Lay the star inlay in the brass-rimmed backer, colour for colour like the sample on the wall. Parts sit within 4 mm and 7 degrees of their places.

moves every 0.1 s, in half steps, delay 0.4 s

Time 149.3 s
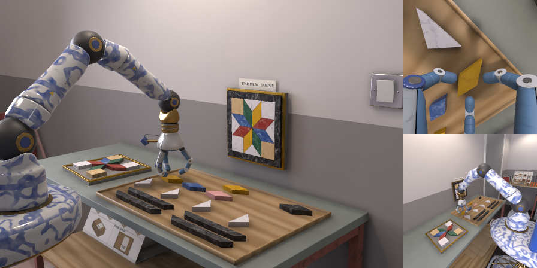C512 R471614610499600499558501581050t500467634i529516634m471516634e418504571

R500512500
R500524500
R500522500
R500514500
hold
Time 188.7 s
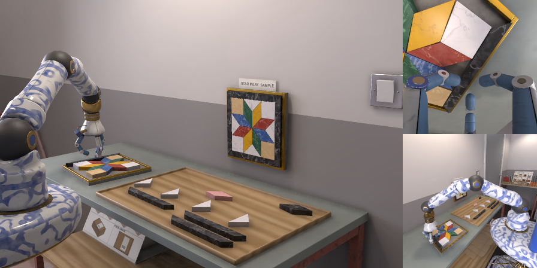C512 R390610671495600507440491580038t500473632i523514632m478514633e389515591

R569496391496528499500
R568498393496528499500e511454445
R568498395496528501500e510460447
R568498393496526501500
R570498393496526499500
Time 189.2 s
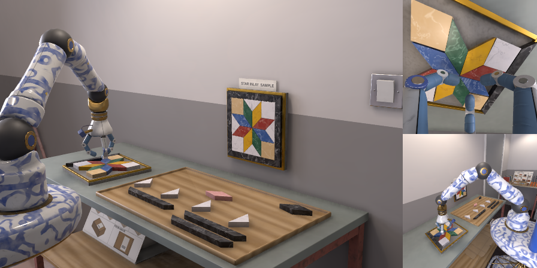C512 R406608647497600508459492591040t500472632i524514633m476514633e394497575

R568500395496528499500
R568500395496528499500
R568500395496528499500
R568500395498528500500
R568502395498526501500
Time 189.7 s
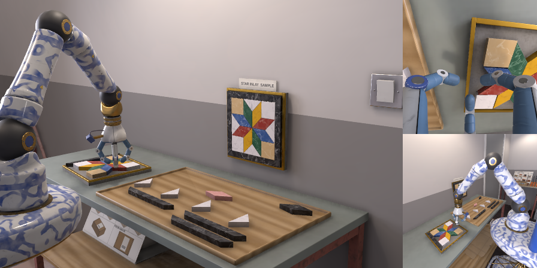C512 R424608617499600506484494598040t500472632i524514633m476514633e399488560

R568502393496526501500
R568502395496528499500
R568504395496528499500
R568504395496526499500
R568504395498526501500
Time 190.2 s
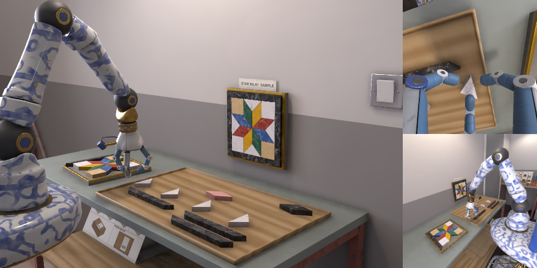C512 R443608588500600505510495599040t500472632i524514633m476514633e404484548

R568504395498528501500
R568506395496528499500e537512484
R568506395496528499500e539516484
R568506395498528500500e546520480
R568506395498526500500
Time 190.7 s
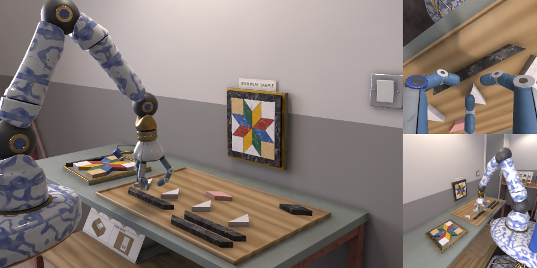C512 R461609559500600503535497594040t500472632i524514633m476514633e413484540

R568508393496526501500
R568510395496528499500
R565510398498528500500
R553510414498522500500
R539510437498516500500
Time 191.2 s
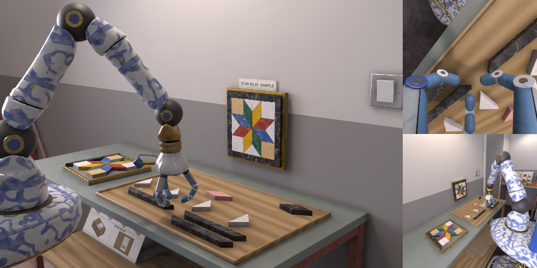C512 R480611530499600502558499581040t500472632i524514633m476514633e426490534

R522506468
R507502489
hold
R500498502
hold
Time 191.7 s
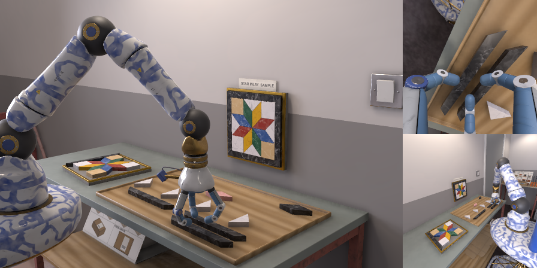C512 R494614508498600500574501567040t500472632i524514633m476514633e437498527

hold
hold
hold
hold
R500512502500502500500
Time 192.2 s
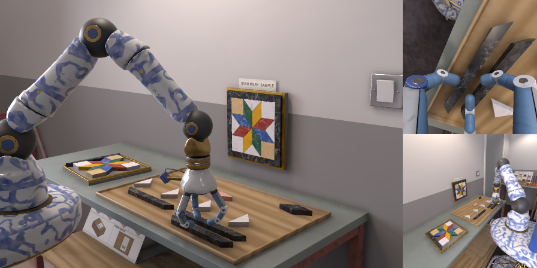C512 R494614507499600500574501567040t500472632i524514633m476514633e437498527

R497526503
R498526501
R500516500
R500508500
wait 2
Rt500503500i498499500m502499500
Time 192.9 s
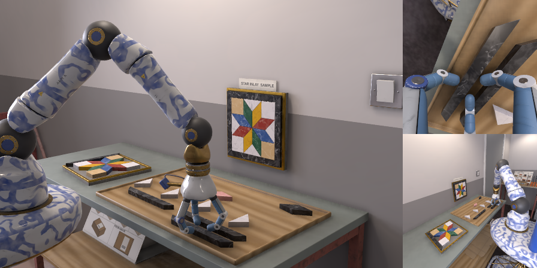C512 R494618508499600500574501567040t500472632i524514633m476514633e439500527

Rt500509500i493496500m507496500
Rt500512500i490494500m510494500
Rt500499499i499500499m501500499
Rt500499498i500499498m501498497
Rt500501497i498497496m503496495
Rt500503498
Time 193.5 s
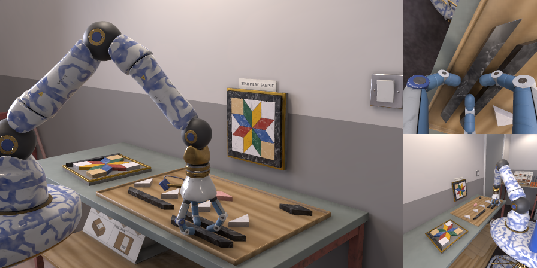C512 R494619508499600500574501567031t500477633i520512633m480512633e439500527

Rt500506498i495496498m504496498
Ri497497499
Ri497497499
Ri498496499
R500494500m502496499
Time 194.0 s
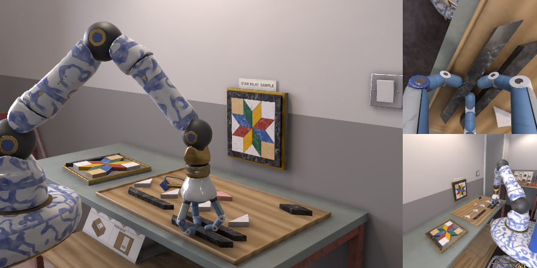C512 R494619508499600500574501567027t500477631i518511630m483511630e439500527

R500488500
R500480500
R500470500
R500456500
R500448500t500506496i499495498m501495498
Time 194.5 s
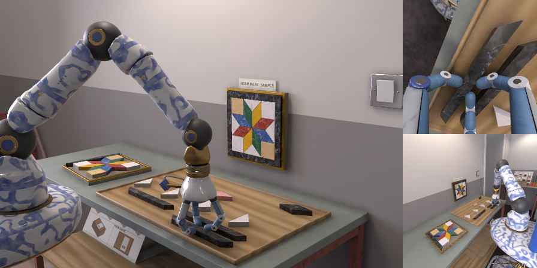C512 R494618508499600500574501567025t500477632i516511631m484510631e439499527

R500464500
hold
R500498500
hold
hold
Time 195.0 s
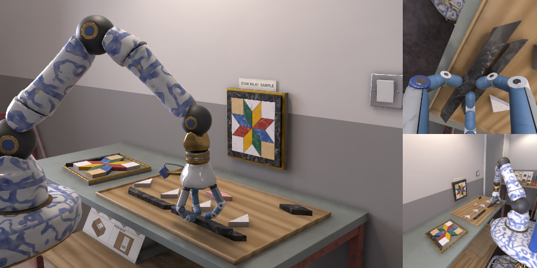C512 R494608508499600500574501567025t500477632i516511631m484510631e434495527

Rt500506497i500495498
R489498512500492500500
R469494534500476500500m500495499
R450492556500460500500i497497497m504497497
R434492573502448500500
R425494583502442500500
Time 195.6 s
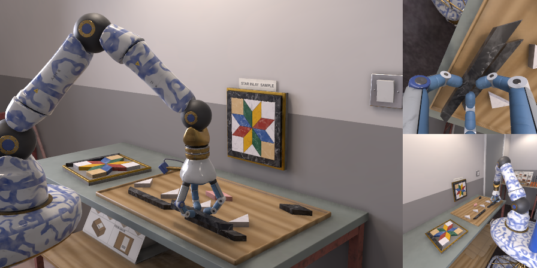C512 R494608508499600500574501567025t500477632i516510631m484510631e433494527

R422494587502440500500
R424496587502440500500
R424496587502440500500
R422496587502440500500
R422498587501438502500
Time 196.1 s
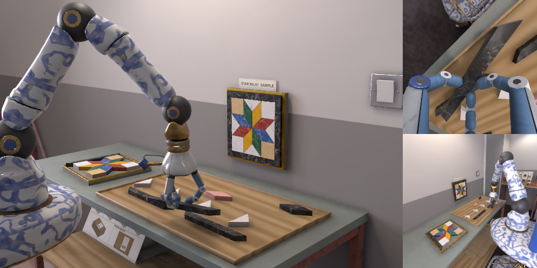C512 R480606524500600501543500590024t500478632i516511631m485511631e422487530

R424498587501438502500
R424498587503440503500
R422498587503440503500
R424500587501440502500
R424500587501440502500
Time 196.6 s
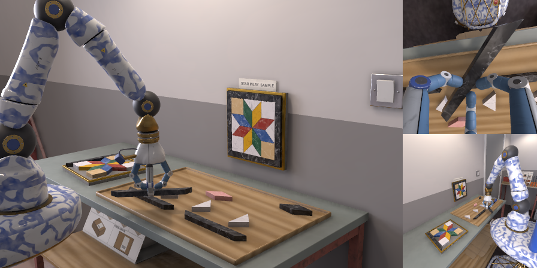C512 R456606550499600501480499598024t500478632i515511630m485511631e406480533

R424500587503440503500
R424500587503440503500
R424502589501440502500e491508539
R424502589501440502500
R424502589501440502500
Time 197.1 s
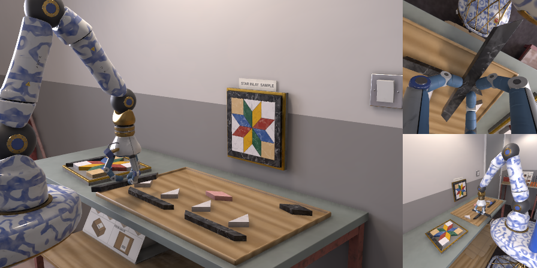C512 R435606573497600501429497571024t500478632i515511630m485511631e401480538

R424504587501440504500
R424504589501440504500
R424504589501440502500
R422504587501440502500
R422506589501440502500
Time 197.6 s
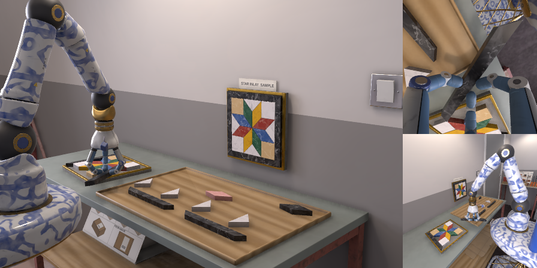C512 R414607596495600499402496520024t500478632i515511630m485511631e399483549

R424508589501440502500
R432508579501446502500
R447506561501458502500
R466504539501474502500
R486502517
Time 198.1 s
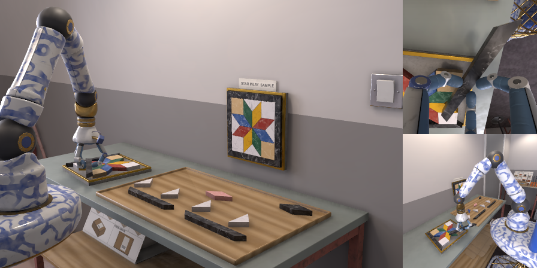C512 R393608621495600495407493463024t500478632i515511630m485511631e399492566

R498500501502498500500
hold
hold
hold
hold
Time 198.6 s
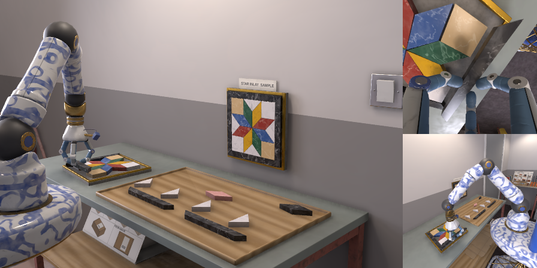C512 R383610632495600494421492439024t500478632i515511630m485511631e398497574

R502498499
hold
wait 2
R500502500497500503500
R502504500496502507500
R502510500498502508500
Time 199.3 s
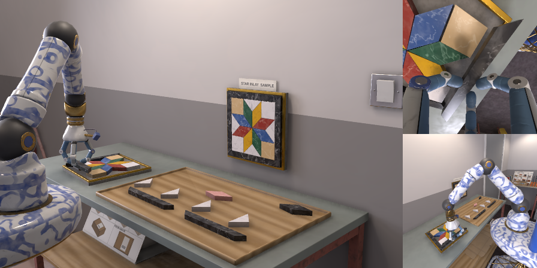C512 R383610632495600494421492439024t500478632i515511630m485511631e399497573

R500514500
R500516498
R500514500
R505508503e494504507
R509502504
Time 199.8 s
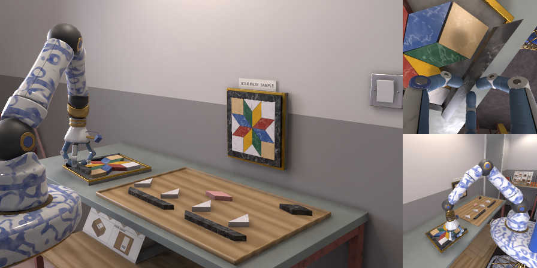C512 R383612632490599493421488440024t500478632i515511630m485511631e401499574

R508502502
R504502499499500498500
R502504500
R500504500
R498502501
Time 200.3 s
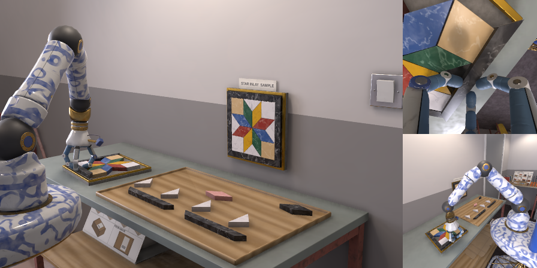C512 R384615633490599493421488440024t500478632i515511630m485511631e401500576

R495502503502500500500
hold
R499500498
hold
hold
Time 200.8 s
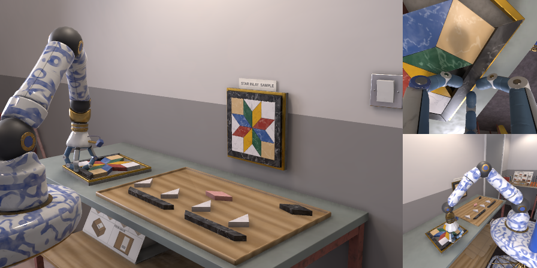C512 R384616633491599492421488440024t500478632i515511630m485511631e401501577

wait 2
R499500498t500505498m502496498
Rt500503499i500498499m500497499
R498498500t500499500i504500501m496500501
Rt500497500i507502502m493502502
Rm492502502
Rt500498500m495502501
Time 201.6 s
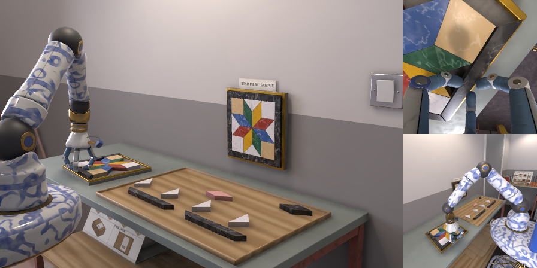C512 R384617633491599493421488440024t500478632i515511630m485511631e400501577

hold
hold
hold
R502494500
R504484501
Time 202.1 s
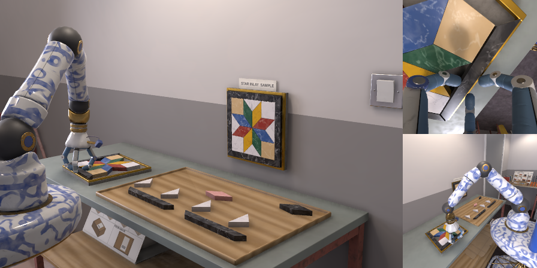C512 R383616633491599493421488440035t500475632i522513632m478513632e400501577

R502470500
R505462497500502502500t500498500i502501500m498501500
R524470477500516500500
R546484453500534498500
R567490432500550498500
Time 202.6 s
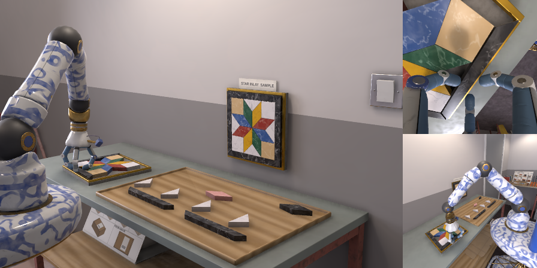C512 R384614633491599493421488440036t500474632i522513632m477513632e400499575

R583494417500560498500
R589496410500566498500
R589496410499566498500
R588496412499564498500
R588498412499564498500
